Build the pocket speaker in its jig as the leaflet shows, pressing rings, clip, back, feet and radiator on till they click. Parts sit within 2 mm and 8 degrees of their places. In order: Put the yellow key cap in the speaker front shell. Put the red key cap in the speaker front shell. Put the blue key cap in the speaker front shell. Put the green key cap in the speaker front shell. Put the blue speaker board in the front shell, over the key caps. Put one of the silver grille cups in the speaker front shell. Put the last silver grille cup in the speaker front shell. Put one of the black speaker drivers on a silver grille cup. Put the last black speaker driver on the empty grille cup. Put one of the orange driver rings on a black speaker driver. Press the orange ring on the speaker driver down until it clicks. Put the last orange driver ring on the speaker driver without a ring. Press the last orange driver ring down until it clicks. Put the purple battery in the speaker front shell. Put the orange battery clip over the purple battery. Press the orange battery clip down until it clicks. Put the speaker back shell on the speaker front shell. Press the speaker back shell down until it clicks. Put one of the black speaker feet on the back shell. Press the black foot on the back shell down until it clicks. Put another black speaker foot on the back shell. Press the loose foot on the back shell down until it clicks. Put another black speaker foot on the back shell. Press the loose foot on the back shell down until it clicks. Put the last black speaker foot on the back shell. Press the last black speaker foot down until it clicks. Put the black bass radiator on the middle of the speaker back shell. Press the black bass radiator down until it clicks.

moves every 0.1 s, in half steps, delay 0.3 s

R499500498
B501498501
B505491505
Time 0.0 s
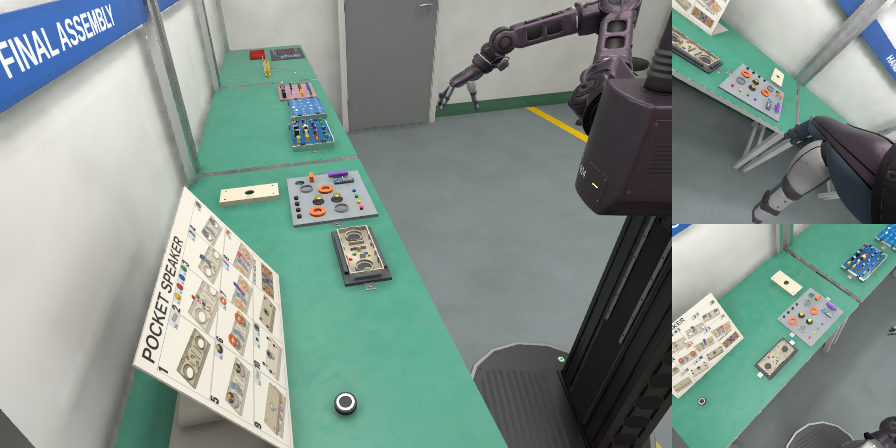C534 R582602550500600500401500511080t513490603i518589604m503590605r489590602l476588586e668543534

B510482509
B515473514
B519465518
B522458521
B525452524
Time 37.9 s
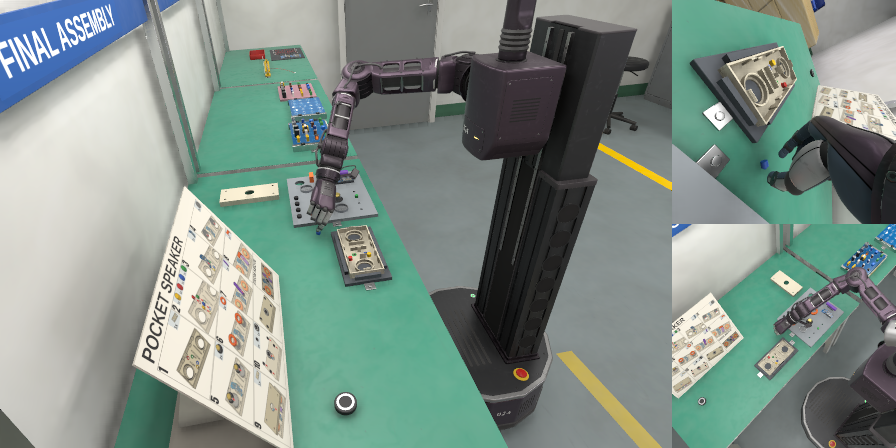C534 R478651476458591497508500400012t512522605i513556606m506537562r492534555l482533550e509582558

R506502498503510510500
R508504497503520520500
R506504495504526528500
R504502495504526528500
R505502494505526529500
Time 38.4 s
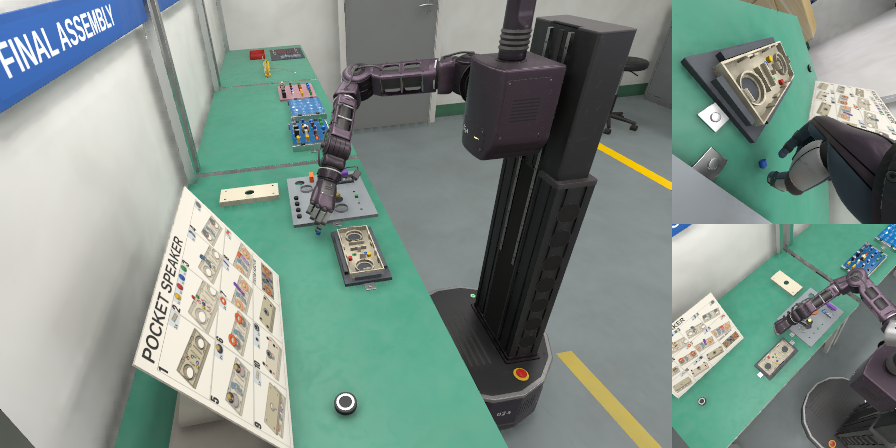C534 R478652476454589500502502400012t512522605i513556606m506537562r492534555l482533550e510587559

R505504494505526529500
R505504494504526528500
R507504492504524528500
R507504492505524526500
R506504495505524526500e505526458
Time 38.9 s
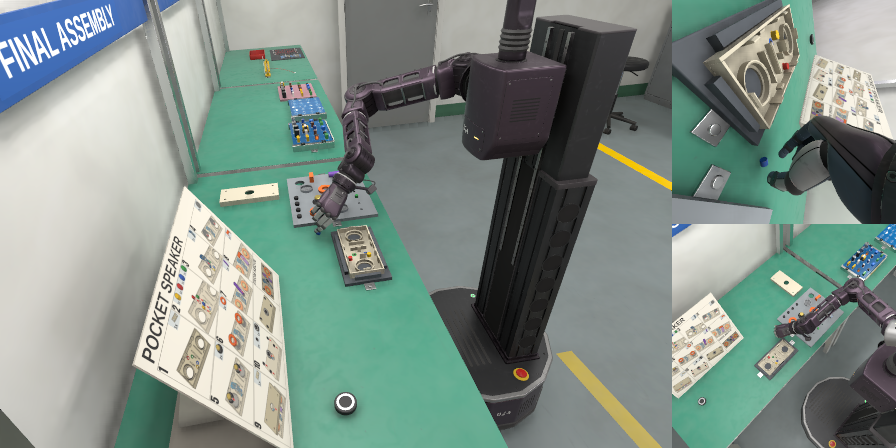C534 R478652476436576516479503402012t512522605i513556606m506537562r492534555l482533550e512600555

R505502496503516518500
R503502498
hold
hold
hold
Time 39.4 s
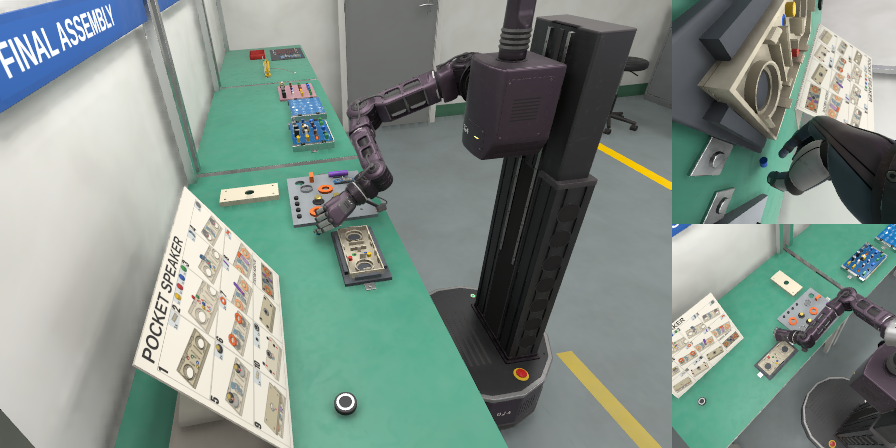C534 R479653475427562530462500408012t512522605i513556606m506537562r492534555l482533550e513605548

R503506500500498500500
R504512502500494500500
R502516503
R501514502
R502512499
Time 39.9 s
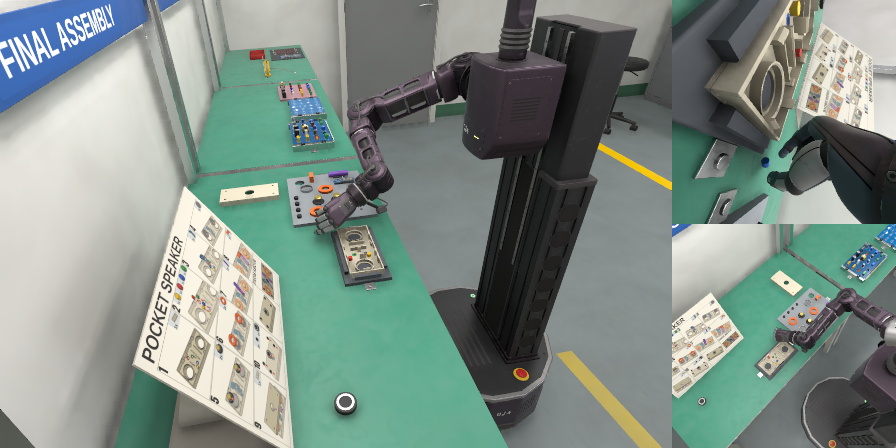C534 R479654475427562529463500407012t512522605i513556606m506537562r492534555l482533550e513606549

R502508499
R502506499
hold
hold
hold
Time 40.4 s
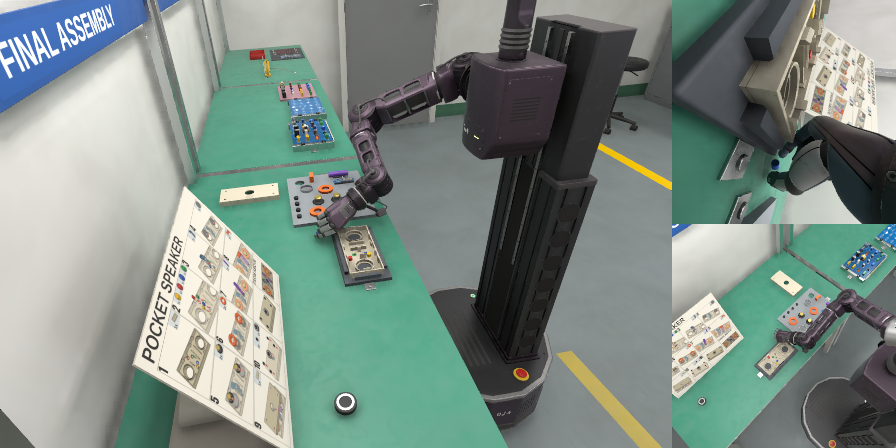C534 R479657476427562528464500407012t512522605i513556606m506537562r492534555l482533550e514607549

R503500498
hold
hold
R502500499
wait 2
Rt500506500i500494500
hold
Rt500506500i500493500
Rt500506500i501493500
Rt500505500i501493500
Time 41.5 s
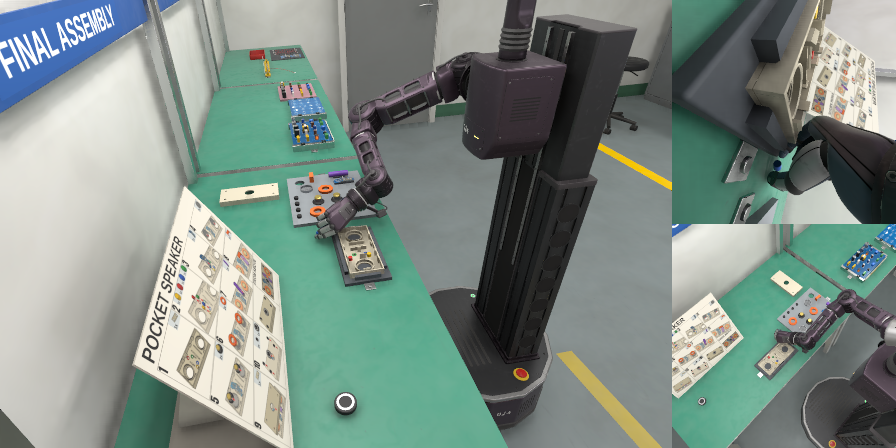C534 R479657476427562528464500407008t512525605i513554606m506537562r492534555l482533550e514607549

Rt501502499i501495499
Rt501505498i501493497m500500499r500500499l500500499
Ri501494497m500500498r500500498l500500498
R503494500i501496498m500500497r500500497
R503484500i501497498l500500498
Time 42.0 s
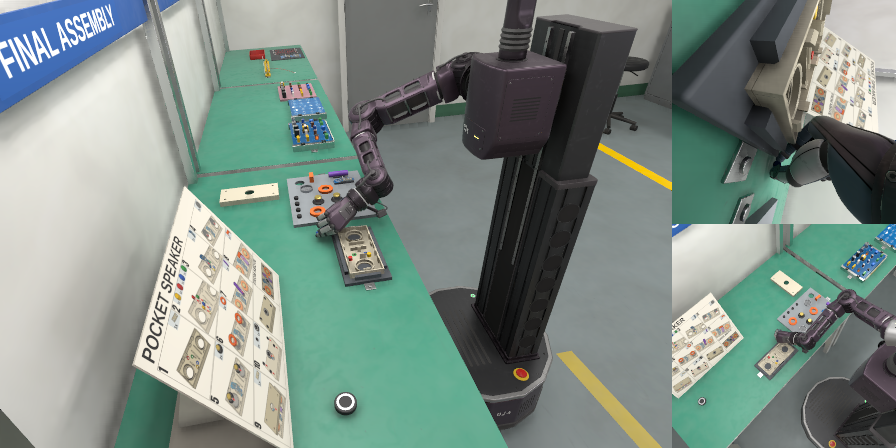C534 R479657476427562528464500407001t512528605i513548607m506537562r492534555l482533550e514607549

R502472499499500498500
R500460497494502492500
R504456495488506484500t500507499i500497499m500500499r500501499l500500499
R507460492482510476500t500507499i500497499
R513466487478510471500t500507499i500497499r500501499e493480508
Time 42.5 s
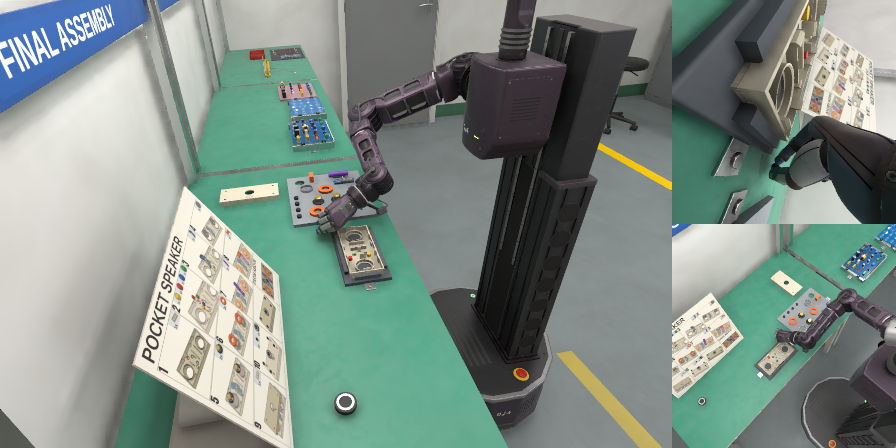C534 R479654476427563528464500407000t513531604i515542605m506537559r492534552l482533547e513605550

R516472485477510470500
R519476483478510471500l500500501
R521480479478512471500m500500501r500500501
R523486477478512471500
R523490477478510471500
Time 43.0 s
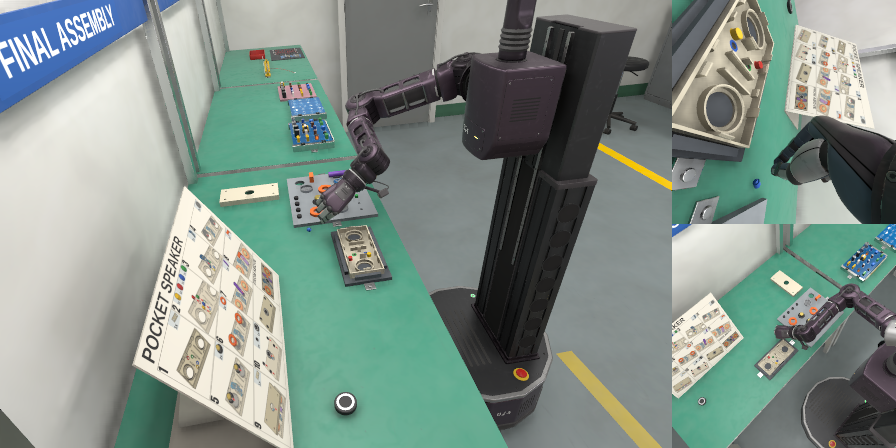C534 R482645473445581520456493410000t512533605i514542605m506537558r492535551l482533546e512601552

R523492477478510471500i501497499
R526494478477510470500
R526496478477510470500
R526496478477512470500t500505498i500498499
R525498476478512471500
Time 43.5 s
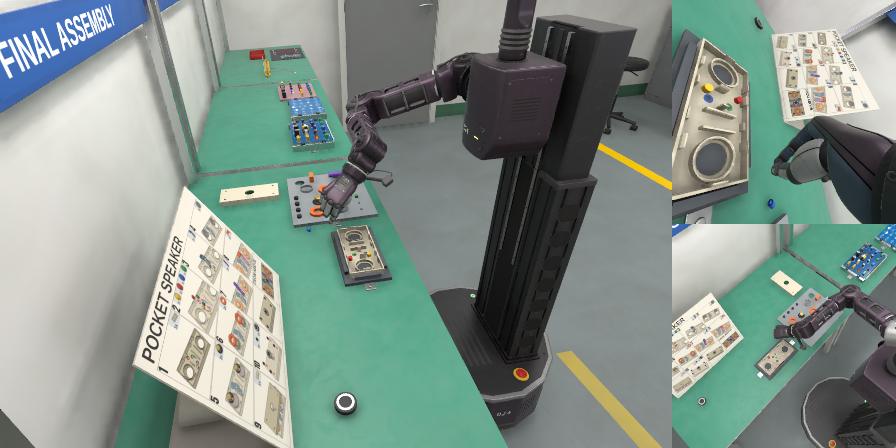C534 R488643467469595507445489417000t512533605i514542605m506537559r492535552l482533547e513603551

R523498477478510471500t500504499i500499500
R526500478478510471500m500500501r500499501l501500501
R526502478478510471500i501498499e508518501
R526504478477510470500t501505498i501496498m500499500r499500500l501500500
R523504477477510470500m500500499r500501499l500500499
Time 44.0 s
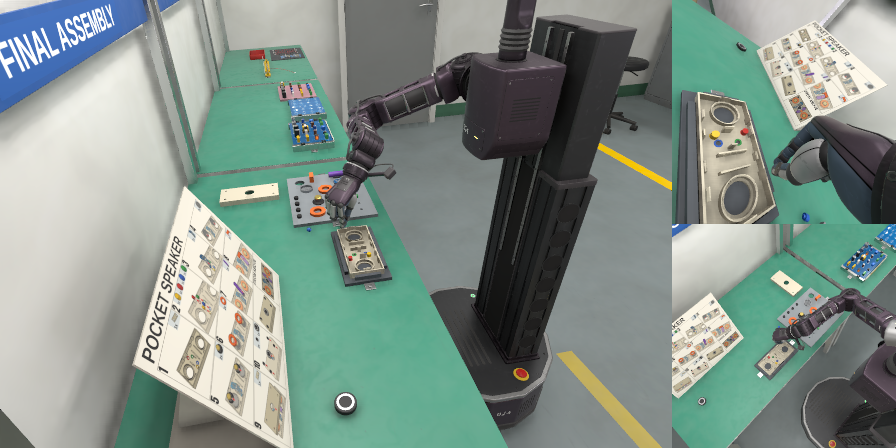C534 R495642461495599489434489425000t512533605i514542605m506537559r492535552l482533547e515608551

R524506479478512471500t501503499i500501500r500500499
R526506478478512471500i500501500m500500501r500500501l500500501
R526510478478510471500
R524514479477510470500t500504499m500500502
R521520484479510473500r500500501
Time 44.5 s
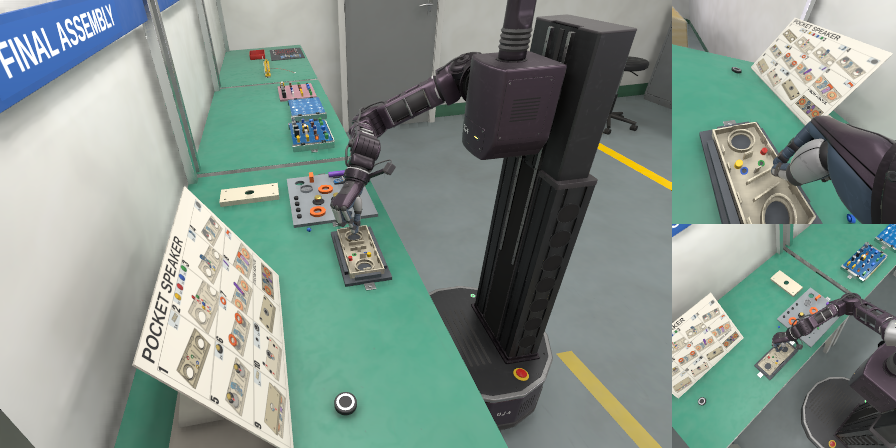C534 R502643455518593469425493434000t512533605i515541605m506537559r492534552l482533547e518615551

R513526490483508478500
R508524494487506487500
R503514498492504493500i500501500
hold
hold
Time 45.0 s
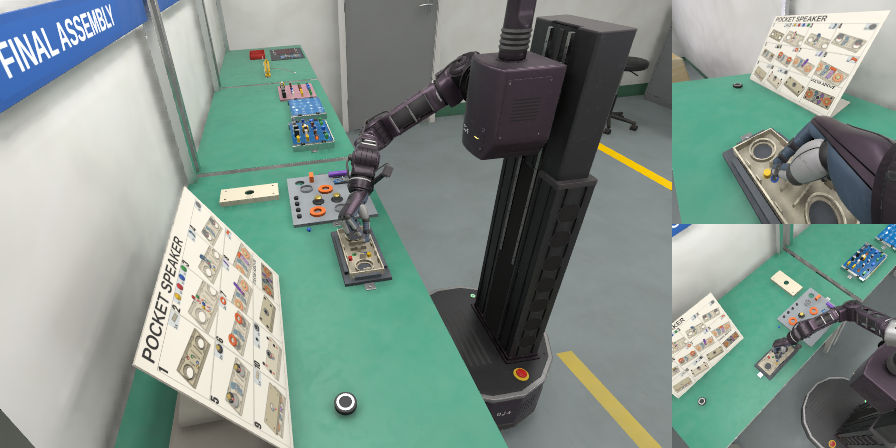C534 R507648451535580452419500441000t512533605i515541605m506537561r492534554l482533549e523623552

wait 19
Rm500500499r500500499
hold
Ri500500499
hold
hold
hold
Rt500503499i500501500
Rm500500501
Rr500500501
hold
hold
hold
hold
hold
Rr500500499
hold
hold
hold
hold
hold
hold
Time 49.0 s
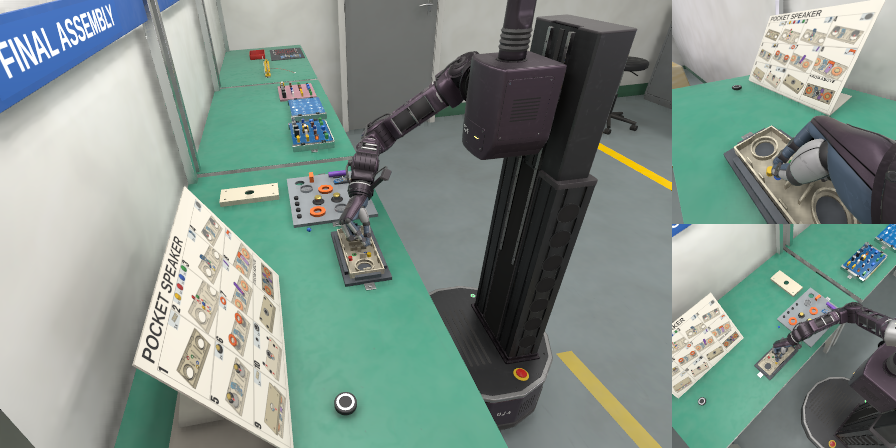C534 R507649451536579450419500442000t512533605i515542605m506537561r492534553l482533549e524624552

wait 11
R495488504505496504500
R484478512510494510500t501499499i500504501r500500501
R465474527515490516500t500492499i499512501m500500501l500500501
R449480539520488520500t500488500i498518502r500500502
R439484549523486520500i498513499m500500501
R438490550524484522500
R438494550523486523500t500498500i499501499e480450520
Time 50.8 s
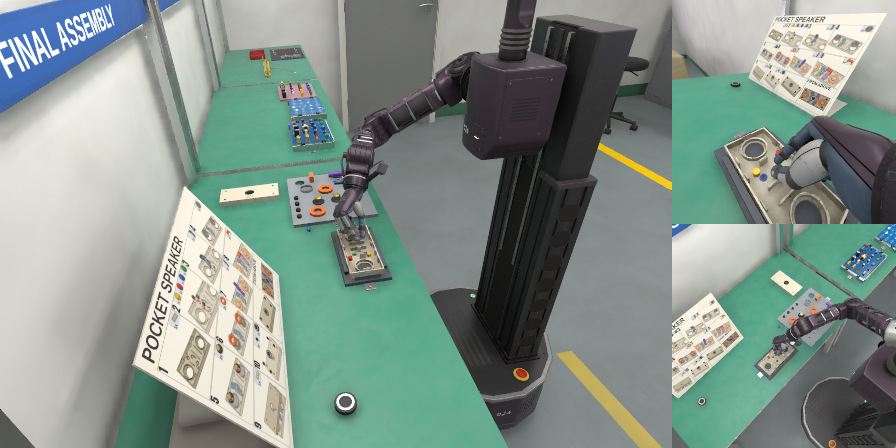C534 R500645456531586460422498437005t512526604i514552607m506537562r492534555l482533549e519616554

R439498549523486523500t501500500
R438500550523486523500
R439502549523484523500
R439508549524486525500t500501500
R444514545523486523500
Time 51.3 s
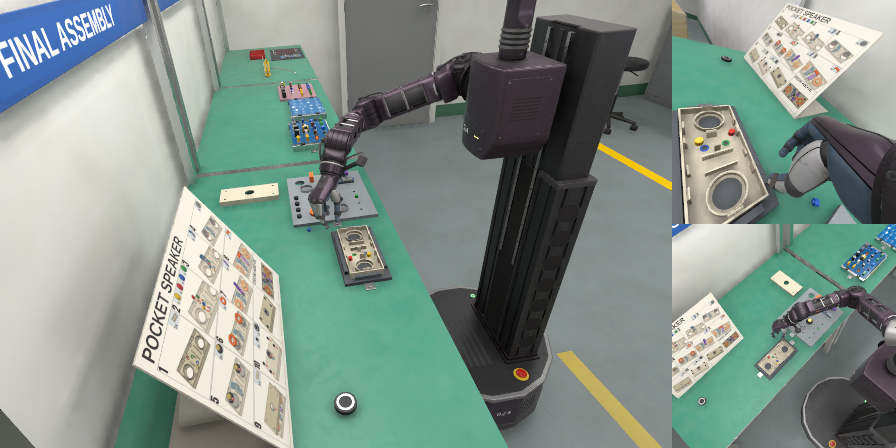C534 R484644470517597481432498427014t512521604i513558605m506537562r492534555l482533550e515605559

R458522535519488518500
R476528521513492513500
R490522507508496507500
R498510501
hold
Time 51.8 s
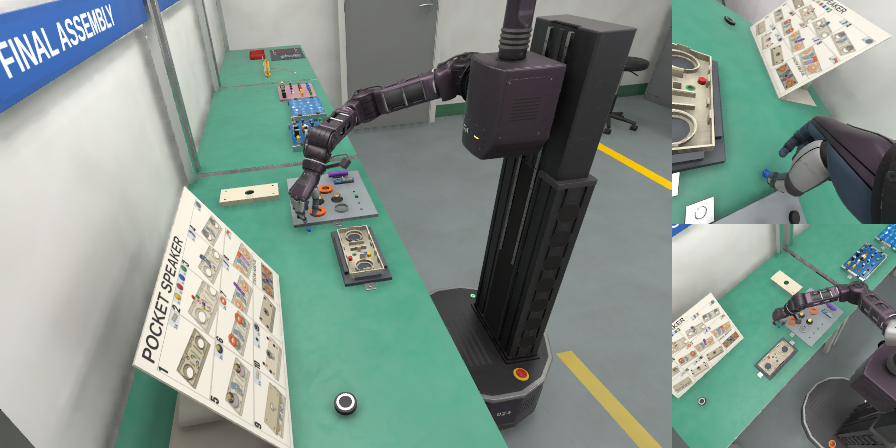C534 R471648481501600499440500420013t512522604i513558605m506537562r492534555l482533550e514602560

hold
R502500499493500488500
R499504498486498478500t500504499i500496499m500500499r500500499l500500499
R497504500482496471500t501500500i499500500m500500501r500499500l500500501
R497504500482496471500t500503499i500497499m500500499r500500499l501500500
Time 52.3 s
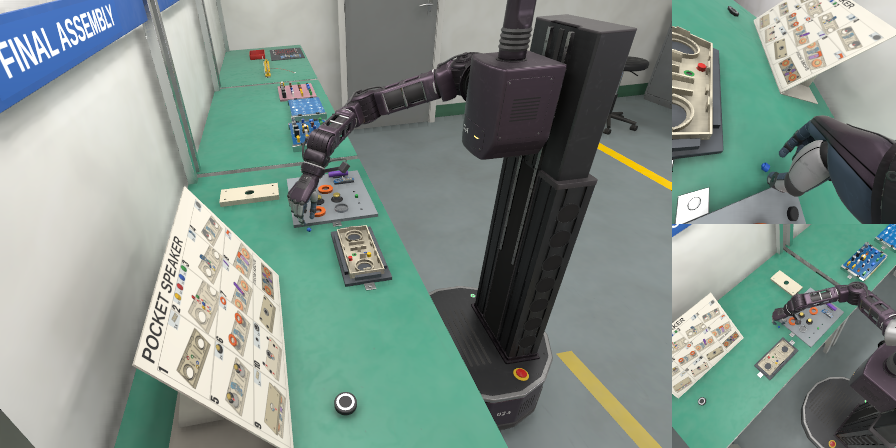C534 R470650481503600499441501419013t512522604i513558605m506537562r492534555l482533550e514602560

R497504500482498471500t500503500m500500498r500500498l501500499
R497506500482498471500m500500497l500500498
R496506498482496471500m500500497r500500498l500500498
R496504498482496471500t500498500i500504501m500500503r500500502l500500501
R499506498482496471500t500502499i500500501m500500502r500500501l500500501
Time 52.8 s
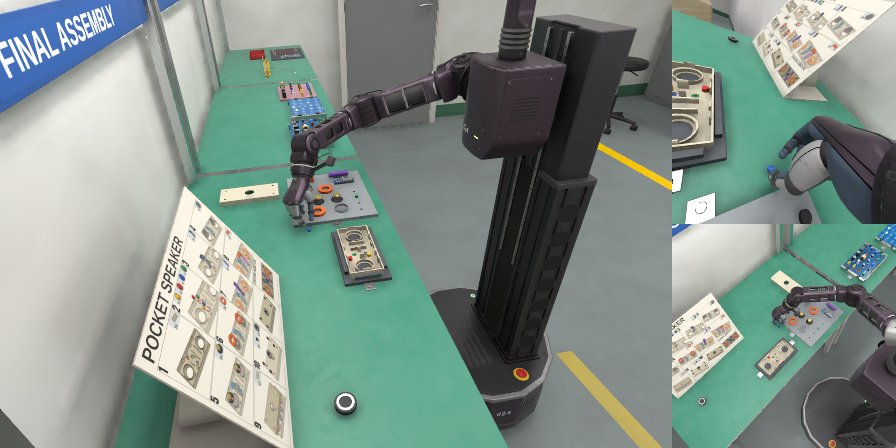C534 R470651481529594484444503417007t513526604i513554604m506537560r492534554l482533549e514605557

R497506500482498471500t500498501i500503501m499500503r500500502l500500502
R497506500482498471500t500502500i500498500m499500500r500501500l501500500
R499506498484496472500t500498501i499500500m500500501r500500501l500500501
R502504499489498483500t500498500
Ri500501500
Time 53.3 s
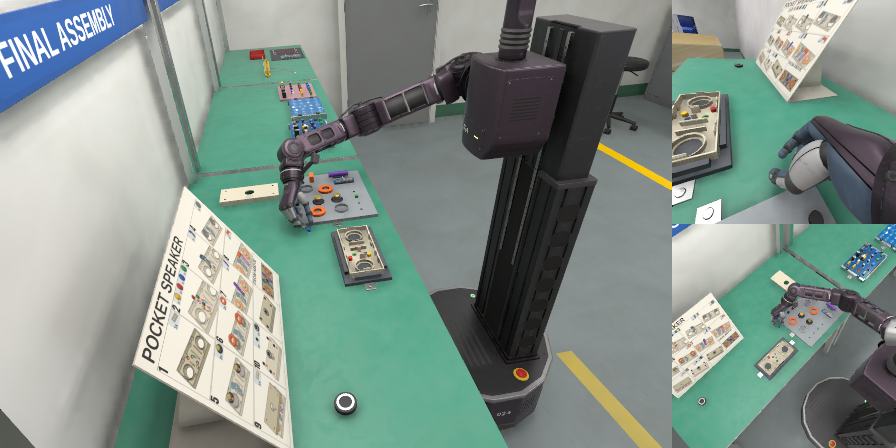C534 R469652481552580471447504415008t513526604i513556605m505537562r492534555l482533550e514608547

hold
hold
hold
R500506500502498499500
R500512500502496499500
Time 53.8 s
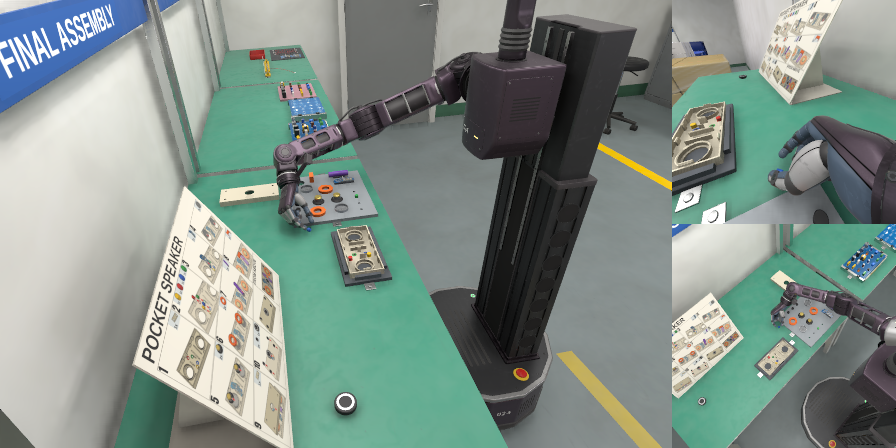C534 R470653481559574468448504415010t512524604i513556605m506537562r492534555l482533550e514608542

R502514499
R503514500500498500500
R503510500
R502508499
R502504499
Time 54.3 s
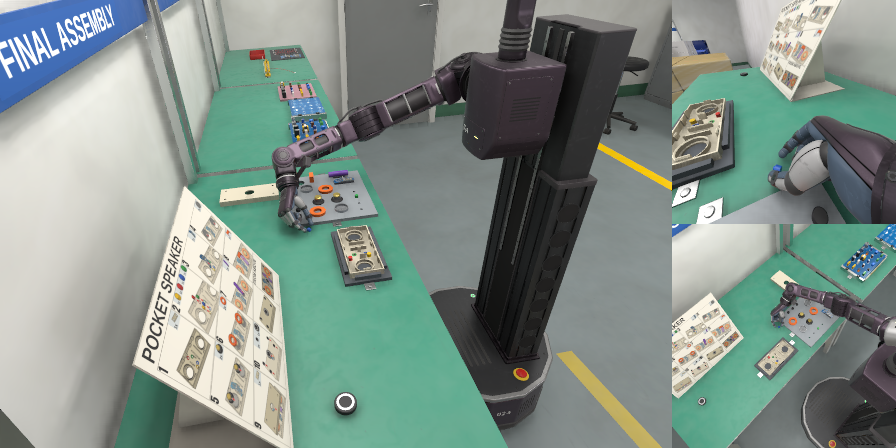C534 R469656481560574469450504414010t512524604i513556605m506537562r492534555l482533550e514607537

R502502499
Ri500499500
hold
hold
R503502500495506504500
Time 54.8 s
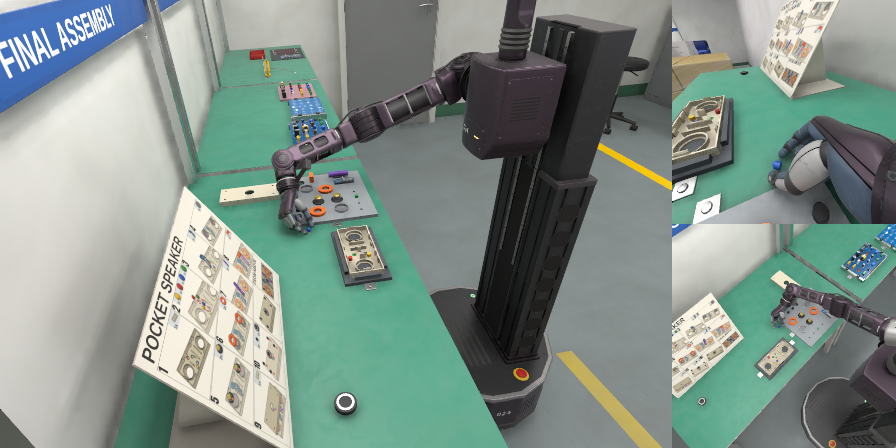C534 R469657481560574469450504414010t512524604i513556605m506537562r492534555l482533550e514607535

R506502501492510506500i499499500
R507500502494508505500i499499500
hold
hold
hold
Rt500504500i501494500
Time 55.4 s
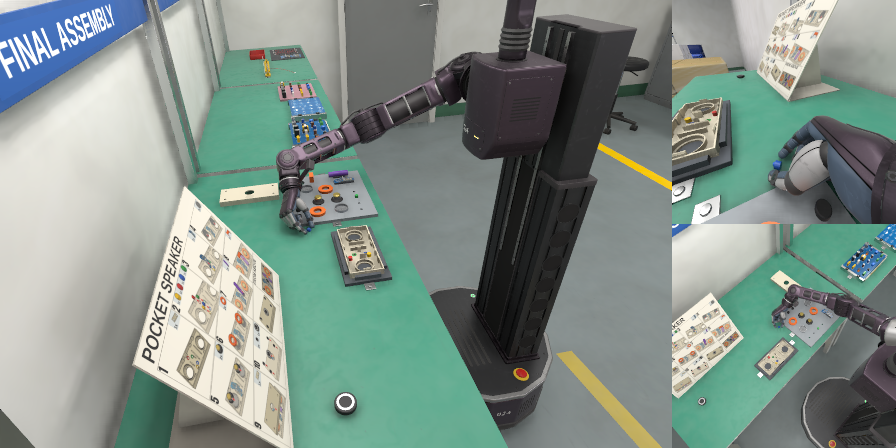C534 R470657481556574464446499416009t513524604i512556606m506537562r492534555l482533550e515611543

hold
Rt500504500i501494500
Rt500504500i501493500
Rt499504500i500494500
Rt499505500i500493499
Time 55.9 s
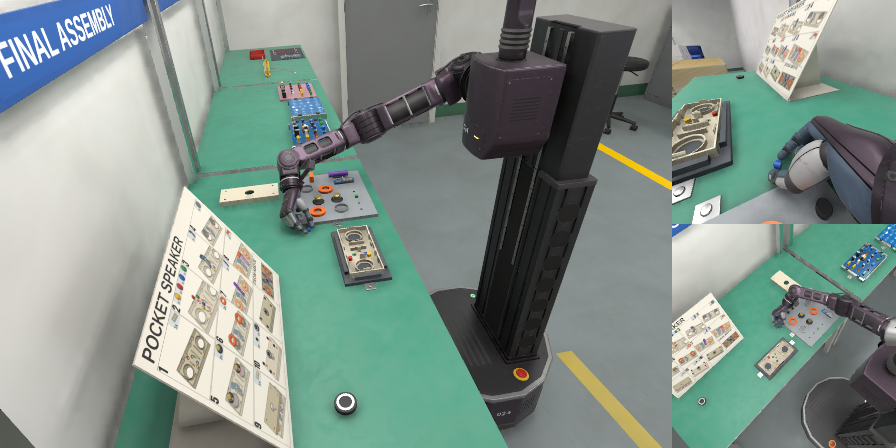C534 R470657481556574463446499416005t513526604i513551606m506537562r492534555l482533550e515611543

Rt500503499i501495498
Rt500505498i501494498m500500498r500500498l501500498
Ri501496498m500500497
R502498499r500500498l500500498
R502494499m500500498r500501498l500500498
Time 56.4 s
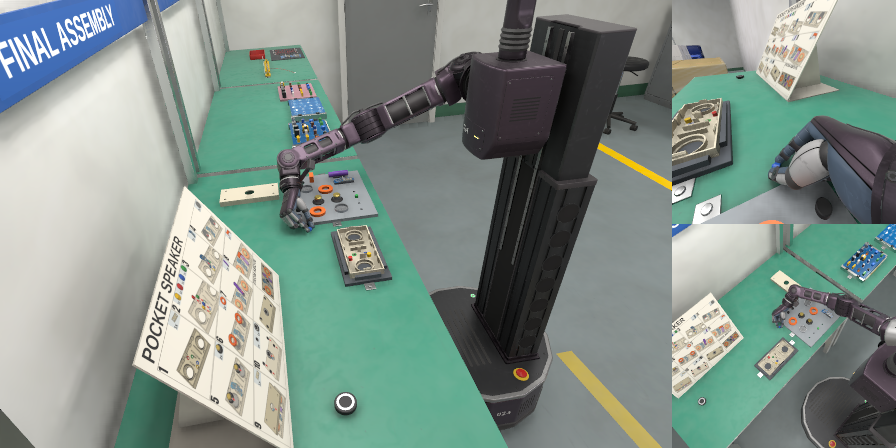C534 R470657481556574464446500416002t513526605i514545606m505537562r492534555l482533550e515611543

R502490499
R502486499
R502482499
R503486498
R503492498
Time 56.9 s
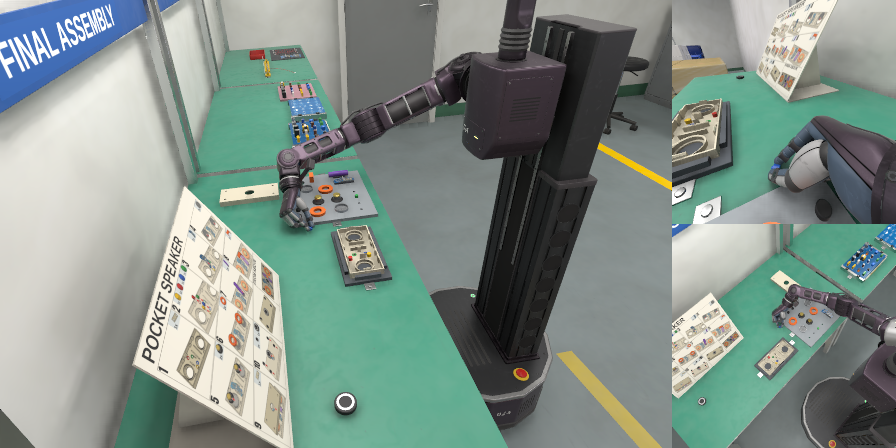C534 R470656481556574464446500416002t513526605i514544606m506537559r492534552l482533547e515611544

hold
R502498499
hold
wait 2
R503486498502502503500
R505474496506504508500e498488537
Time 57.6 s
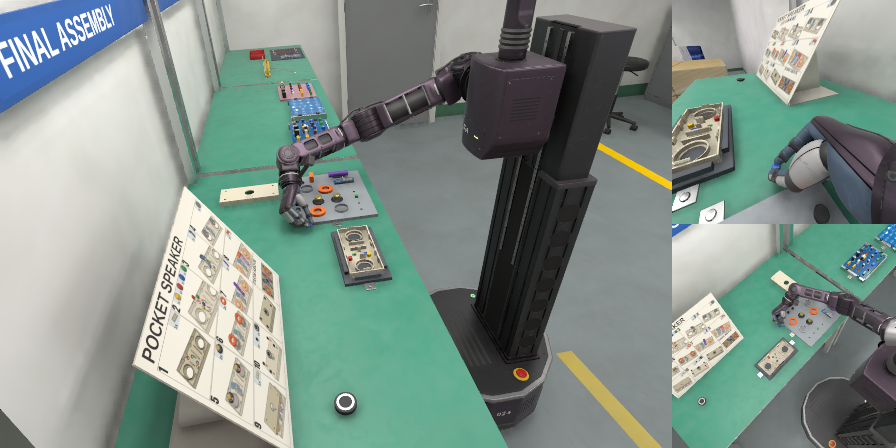C534 R470654481556574463446499416002t513526605i514544606m506537559r492534552l482533547e515610545

R513462490514508515500
R525456480517512519500
R538458468521514524500
R546468462522514526500
R551478458522514526500
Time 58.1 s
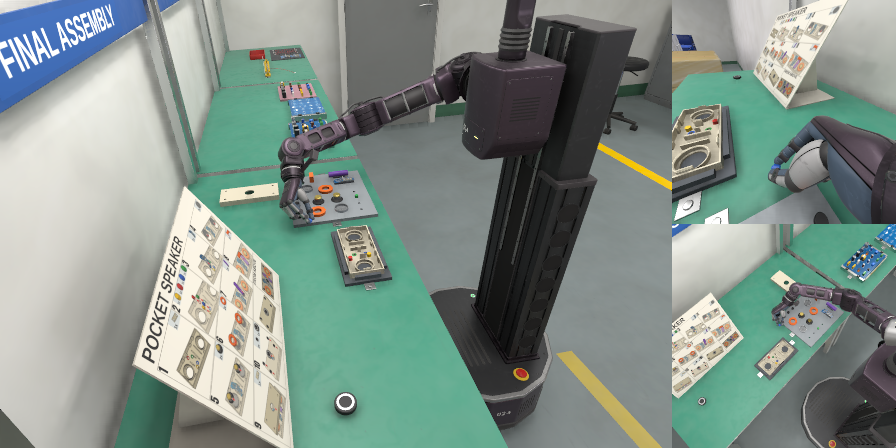C534 R471647479547582467442501419002t513526605i514544606m506537559r492534552l482533547e515607555

R553484457521514524500
R553488454523514523500
R553492454523514523500
R551496455522516526500
R551498455524516527500
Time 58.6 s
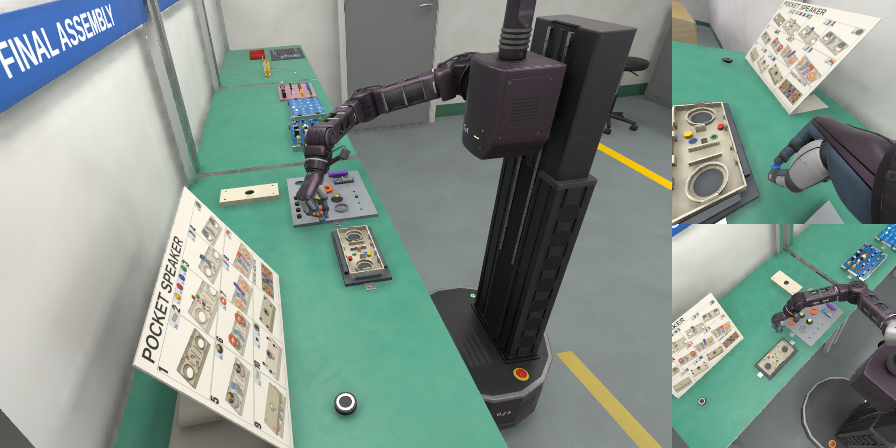C534 R483642470525595481432503427002t513526605i514544606m506537559r492535552l482533547e512599558

R551498455522516526500e489488430
R550500454522516526500e488470419
R551504455524516525500e490456409
R551506455524514525500e497444394
R553512454524514525500e507428378
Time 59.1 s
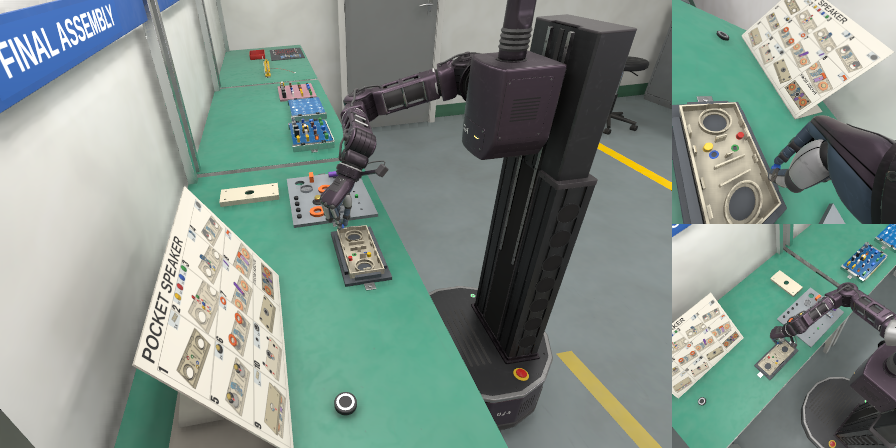C534 R495642459501600499422500437002t513526605i514544606m506537559r492535552l482533547e510596543

R547516459522514526500e521410370
R535522470519512521500e531424383
R521526481515510516500e533456412
R511518491509506508500e522480450
R503506498
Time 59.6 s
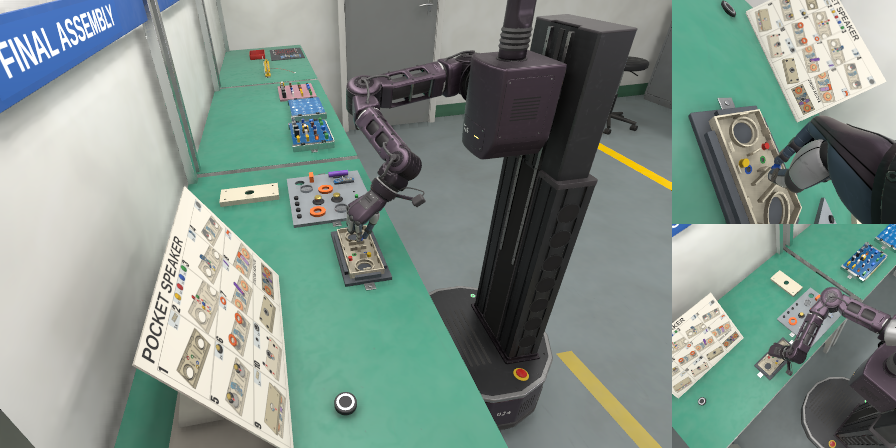C534 R505646450481596519416494446002t513526605i514544606m506537559r492535552l482533547e512578514

hold
hold
hold
R503508500
R501514502498500501500
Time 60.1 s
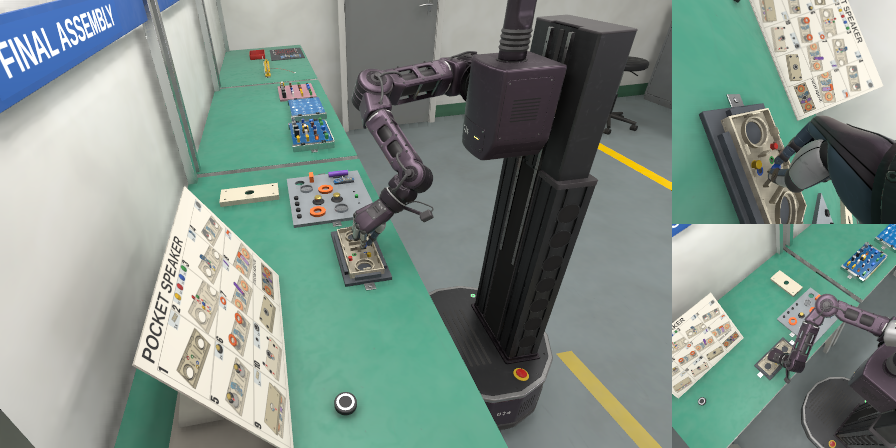C534 R506648449478595523415493449002t513526605i514544606m506537559r492535552l482533547e515575507

R501518502
R501516502
R503512500e500518500
R503510500
hold
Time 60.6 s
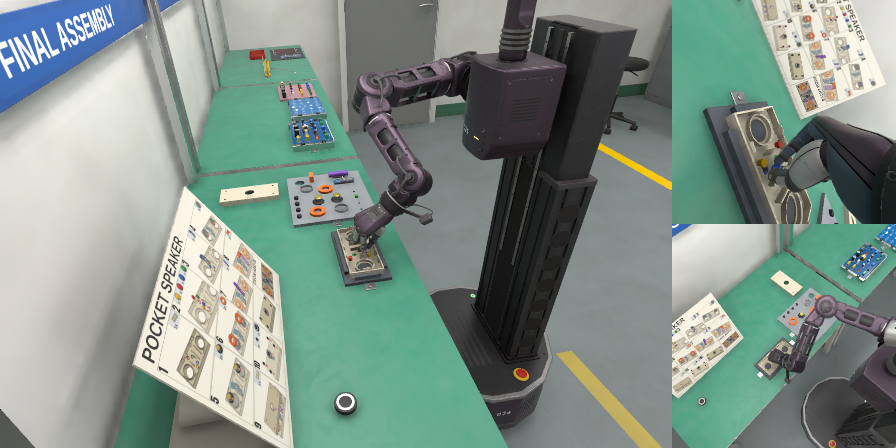C534 R506651449478595523415492449002t513526605i514544606m506537559r492535552l482533547e515578507

R500502500
hold
hold
R502500499
hold
hold
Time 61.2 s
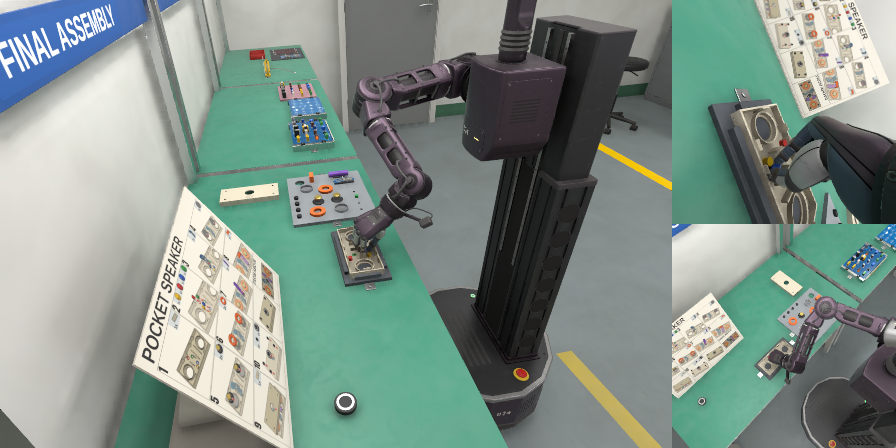C534 R506653449478595523415492449002t513526605i514544606m506537559r492535552l482533547e515580508

R503502500
hold
R503502500
Rt502506499i500498499
hold
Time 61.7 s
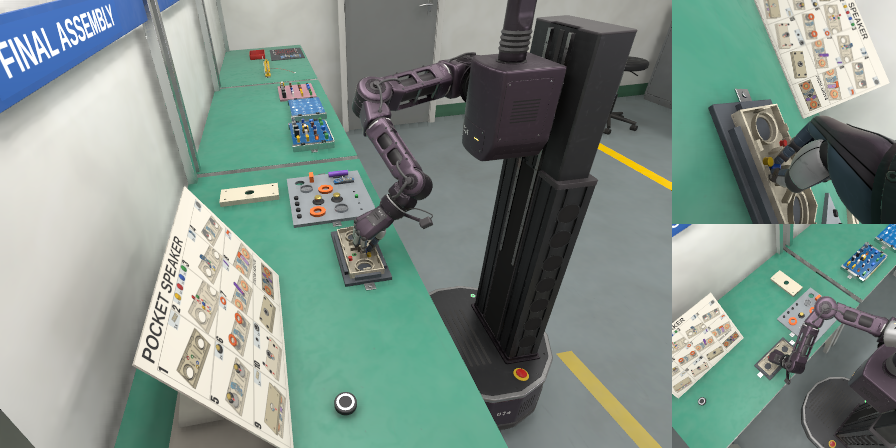C534 R507653449478595523415492449002t512526605i514544606m506537559r492535552l482533547e515580508

hold
Rt501502500i500499500
Rt500499500i500501500
Rt500497500i500502501
Rt500495499i500504500
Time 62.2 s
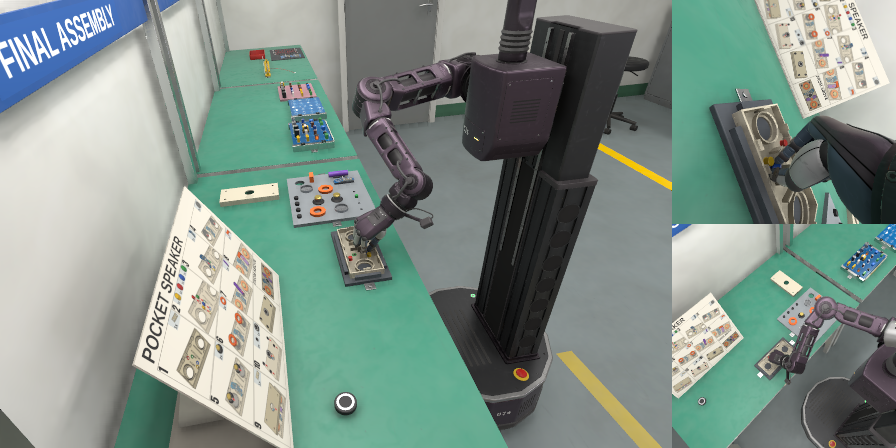C534 R507653449478595523415492449001t512527605i514545606m506537559r492535552l482533547e515580508

Rt501492500i499512500m500500501r500500501l500500501
Rt501492500i499510499m500500502r500500502
Rt501493500i499505499l500500501
Rt502494500m500500502r500500502l500500501
R503500500t502494501l500500501
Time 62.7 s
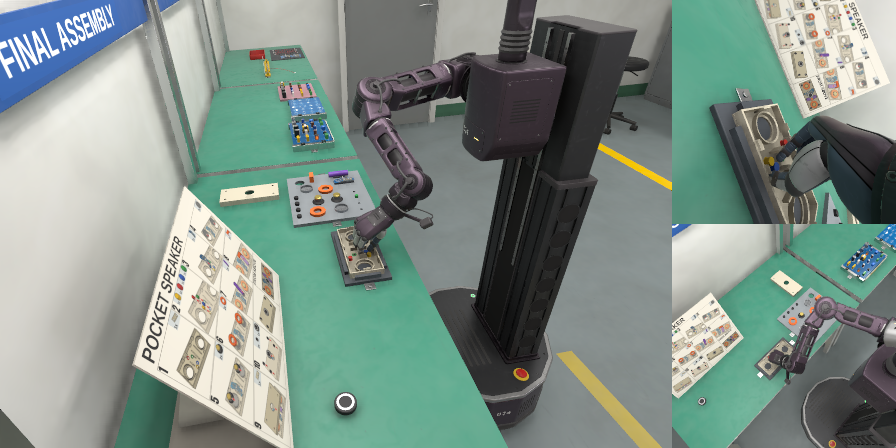C534 R507653449478595523415492449011t512522604i513554606m506537560r492534553l482533548e515580508

R503498500t502494501l500500501
R503490500i500499500m500500501r500499501l500500501
R504478499499498498500t502494501
R504474502495494494500
R502478503489488486500t501497501e479498549
R496486505484482479500t499503500e474518568
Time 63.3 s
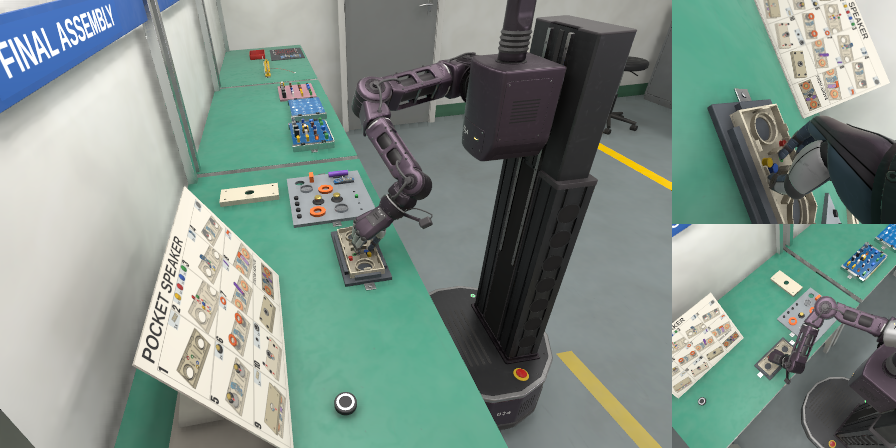C534 R506652449478595523415492448014t513518604i513555605m506537562r492534555l482533549e515579508

R495488506482480476500t499508500e474520578
R493490508480478477500t499509500e480520573
R495490509480478477500e485520572
R495492506485484481500
R498496504493492490500
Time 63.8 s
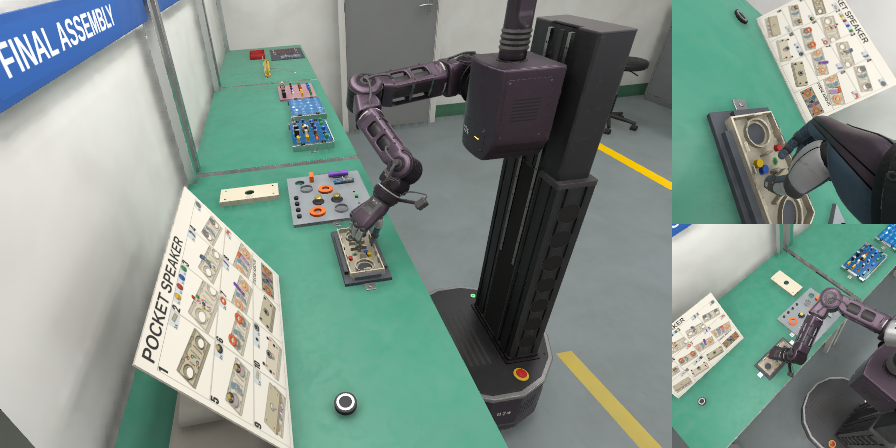C534 R506648450491599509421498438013t513520605i513554605m506537562r492533556l482533549e510581523

hold
hold
R502500499500500500500
hold
R501498502t500499500i500501500
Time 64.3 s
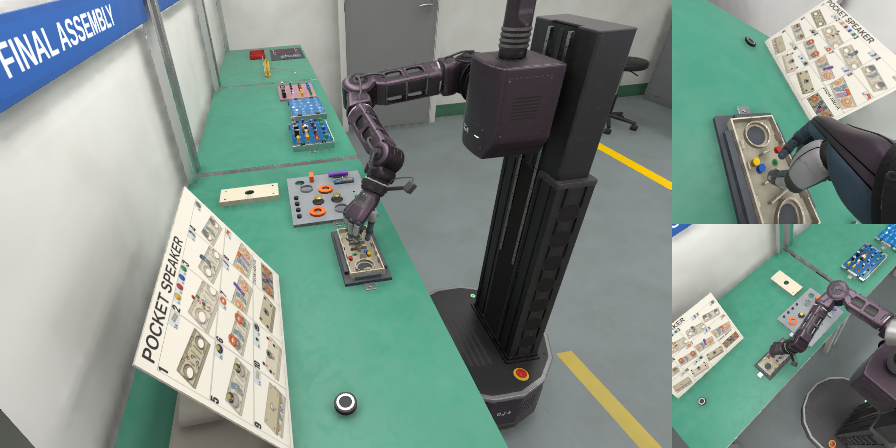C534 R506647451500600500427500431008t513524605i513554605m506537562r492533556l482533549e508583531

R500488510500498500500
R500478526500494500500
R500478553500490500500
R501482580500488500500
R500488598500488500500e501478600
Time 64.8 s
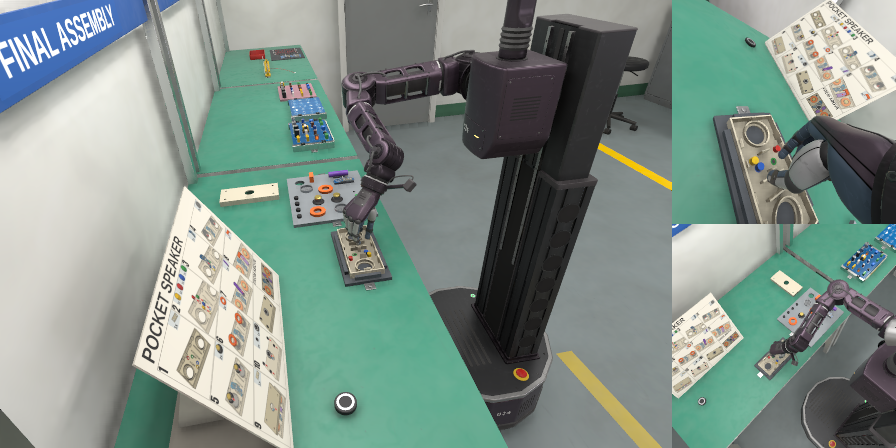C534 R505645453500600500429500430010t513524605i513555605m506537562r492533556l482533549e508581534

R499492604500486500500
R499498604500486500500
R499498604502484499500
R499500604502484499500e536482609
R499500604502486499500e543476605
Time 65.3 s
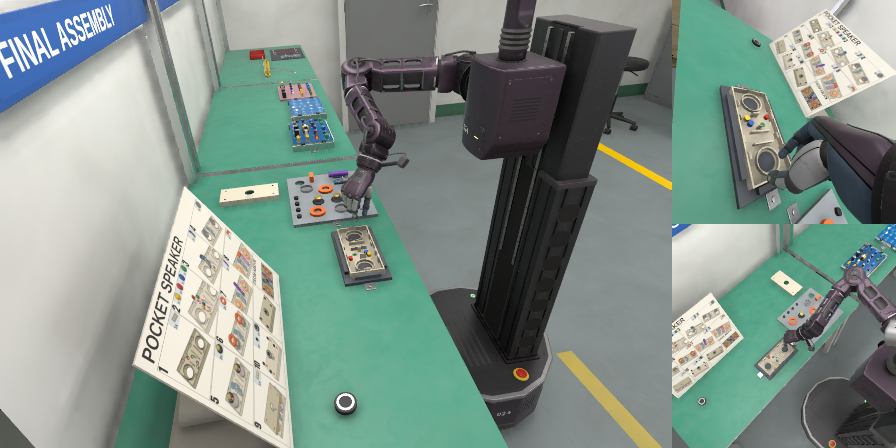C534 R505642476500600500437499422010t513523605i513555605m506537562r492533556l482533549e509577559

R499502604500486500500e551474599
R500502601500486500500e558476595
R500508601502486499500e563486588
R501516593502486499500e564506580
R501526570500488500500e550520555
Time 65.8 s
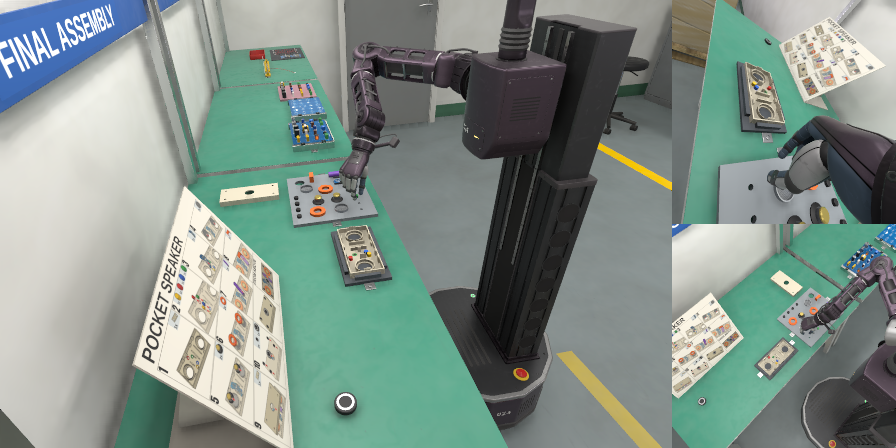C534 R505642503500600499448499415010t513523605i513555605m506537562r492533556l482533549e521572585

R500532543501492502500e531528534
R499522518503496500500
hold
hold
hold
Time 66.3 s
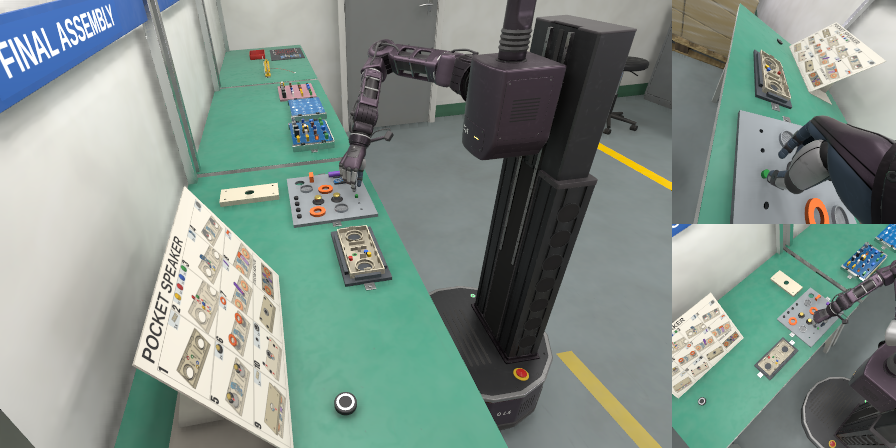C534 R504648519500600500455500411010t513523605i513555605m506537562r492533556l482533549e532575598

R500510500
R500520500
R502524499500498500500
R500520497
R500516497
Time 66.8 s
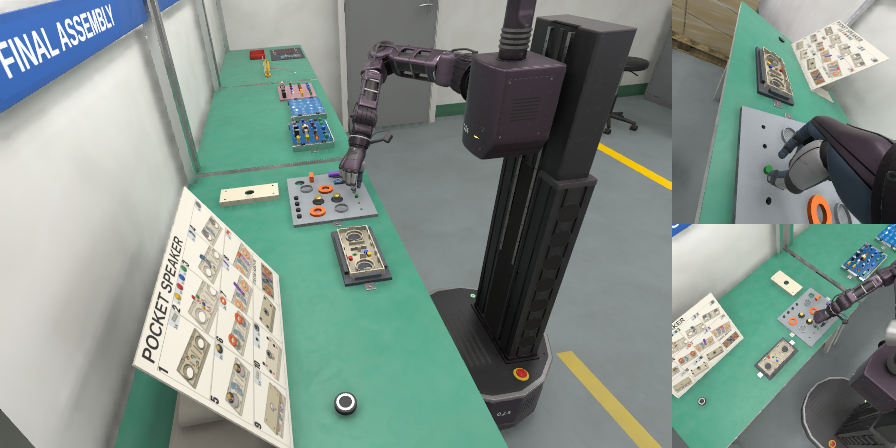C534 R504650519500600500455500411010t513523605i513555605m506537562r492533556l482533549e531577598

R502512499
R502508499
R502504499
hold
hold
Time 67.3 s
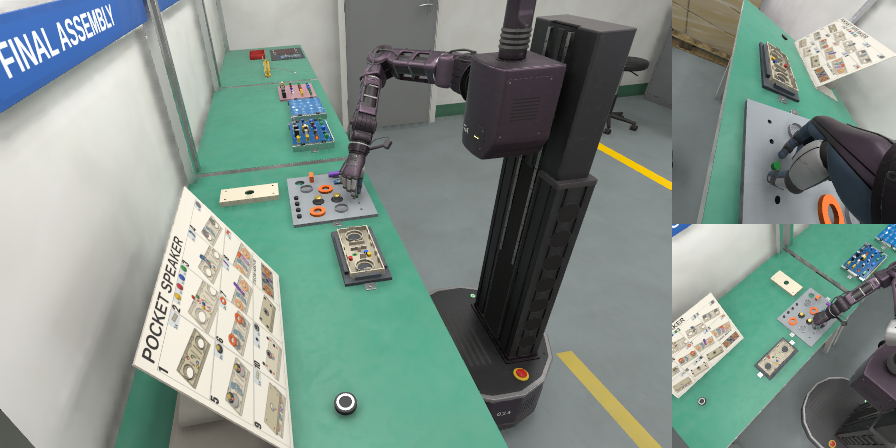C534 R504654519500600500456500410010t513523605i513555605m506537562r492533556l482533549e531579597

Rt500507499i500495500
hold
Rt500506500i501495500
Rt500504500i501495500
Rt500499500i501495500
Rt500503499i500496499
Rt500504498m500500498r500500498l500500499
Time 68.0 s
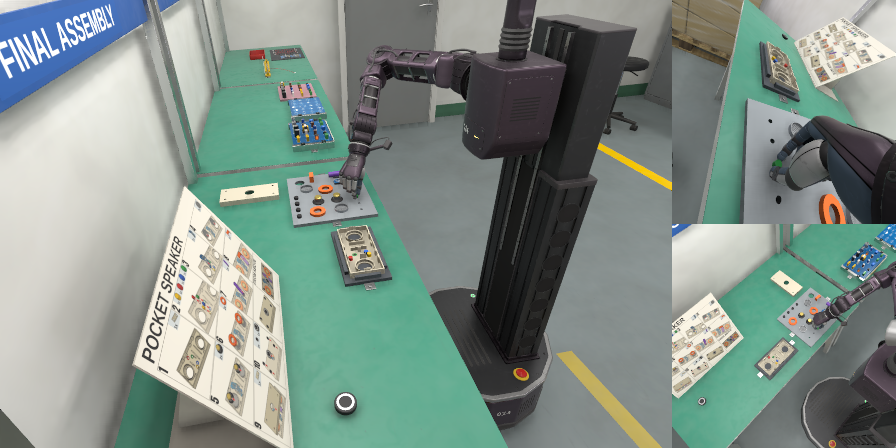C534 R504654519500600500456500410002t513529605i513551606m506537562r492533556l482533549e531579597

Rt500507498i500496498m500500497
R500490497500502500500r500500498l501500498
R500472497500506500500t501505499m500500498r500501498
R500452477500514500500
R498440448500524500500
